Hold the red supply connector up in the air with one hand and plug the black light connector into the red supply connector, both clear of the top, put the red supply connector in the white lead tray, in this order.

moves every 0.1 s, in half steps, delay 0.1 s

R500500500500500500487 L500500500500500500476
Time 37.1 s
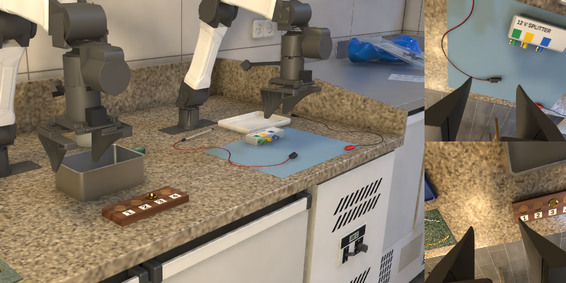C517 R440579468501600502570498572075 L542581573498600499569502572075

R516504499500504496500 L503496498494510499500
R542508500502508487477 L507490493485524498472
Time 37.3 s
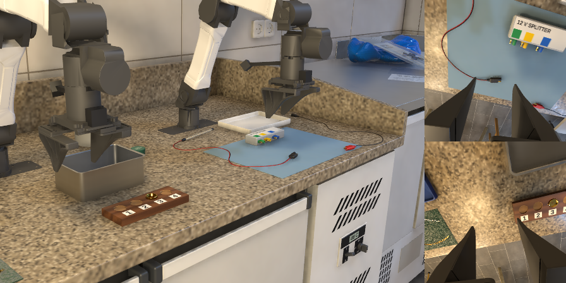C517 R440579468501600502570498572062 L542581573498600499569502572051

R566510504502514480500 L513488490477540498500
R588510509503518475487 L518488487471556499500
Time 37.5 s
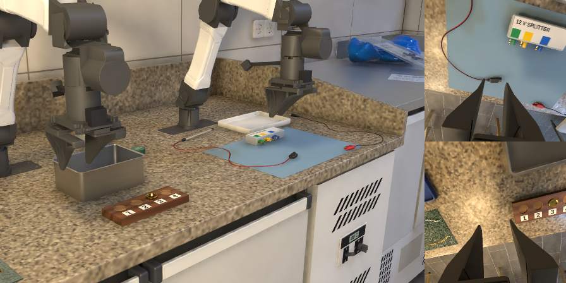C517 R442579469503600502571497571048 L542581573497600498573504568034

R609510517504518472500 L524490485466566498500
R625508524504518469494 L527494483465574496500
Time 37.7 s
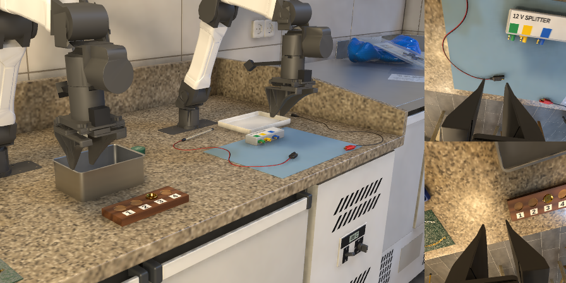C517 R447579470507600502573493568035 L544581572496600493581507558034

R634508530506518468500 L530500479464578494500
R639508534508520467500 L530506477461582491500
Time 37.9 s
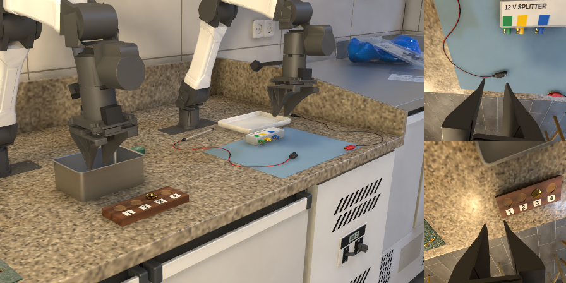C517 R452580471512599502574490567029 L545581572495599489587510548034

R636508538508520467500 L533512473460584489500
R635506539511520468500 L534518472458584486500
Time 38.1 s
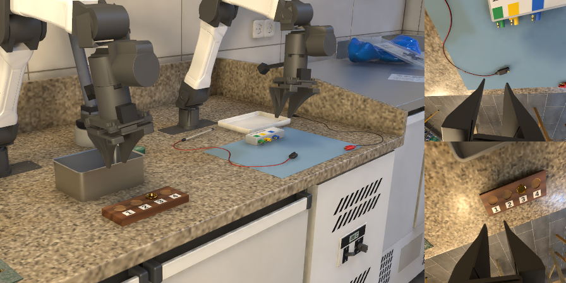C517 R460580474518598503575485564029 L547582571493598483594512532034

R631504544512518467500 L537522468456584482500
R630502547515518467500 L538526467457584480500
